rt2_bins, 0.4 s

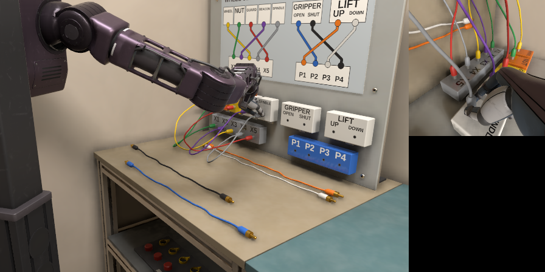R 524 -505 149, 48 -62 -62, 60 75 -27, 3, tips 15 28 104, 14 49 105, 6 38 53, -8 36 47, -18 35 43. Base. Camera -652 -627 408, 93 25 -28, 26 -97 1

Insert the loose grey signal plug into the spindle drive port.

0 131 123 129 128 128 128 255 127 128 128 128 128 128 128 128 128 128 128 128 128 128 128 128 128 128
